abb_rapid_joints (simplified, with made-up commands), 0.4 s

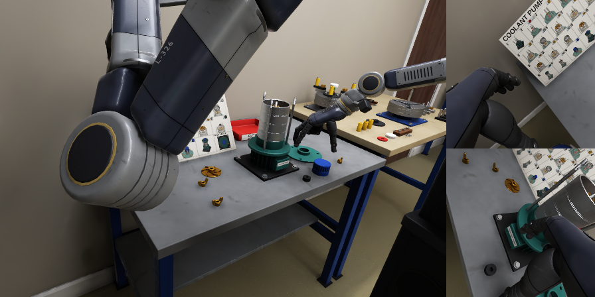R joints 80 64 -123 100 74 -32 -29, 390 -209 130, 0 0 -100, 61 79 0, 96, tips 15 -11 123, 24 104 124, 6 105 126, -10 40 66, -21 39 59. L joints 92 41 -67 127 47 -94 8, 383 329 336, 0 0 -100, -100 0 0, 96, tips 15 12 123, 21 -106 124, 4 -106 125, -13 -107 122, -28 -104 102. Torso joints 708. Base. Camera -222 424 491, 80 -40 -43, -41 -91 8
T_ROB_R: MoveAbsJ [79.8,64.0,-122.6,100.4,74.0,-32.0,-29.4], v10, fine, tool0;
T_ROB_R: g_MoveTo 96.0;
T_ROB_R: Set_thumb [14.7,-11.2,123.3];
T_ROB_R: Set_index [24.0,104.5,124.5];
T_ROB_R: Set_middle [6.2,104.9,125.8];
T_ROB_R: Set_ring [-10.1,39.8,66.2];
T_ROB_R: Set_little [-21.0,39.4,59.2];
T_ROB_L: MoveAbsJ [91.9,41.0,-67.2,127.1,47.2,-94.3,7.8], v10, fine, tool0;
T_ROB_L: g_MoveTo 96.0;
T_ROB_L: Set_thumb [15.0,12.0,123.1];
T_ROB_L: Set_index [21.1,-105.7,124.2];
T_ROB_L: Set_middle [4.0,-106.2,125.3];
T_ROB_L: Set_ring [-12.6,-106.9,121.5];
T_ROB_L: Set_little [-28.2,-104.4,102.2];
Set_torso [708.0];
Set_base [0.0,0.0,0.0];

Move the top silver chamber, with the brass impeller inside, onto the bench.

T_ROB_R: MoveAbsJ [79.9,73.6,-111.8,112.5,75.8,-41.0,-16.2], v300, fine, tool0;
T_ROB_R: Set_thumb [14.8,-12.0,123.3];
T_ROB_R: Set_index [24.0,106.1,123.8];
T_ROB_R: Set_middle [6.2,105.9,125.7];
T_ROB_R: Set_ring [-10.2,39.9,65.7];
T_ROB_R: Set_little [-21.4,39.4,58.4];
T_ROB_L: MoveAbsJ [92.0,40.8,-67.4,127.0,47.0,-94.2,7.7], v10, fine, tool0;
Set_torso [709.0];
Set_base [0.1,0.0,0.0];
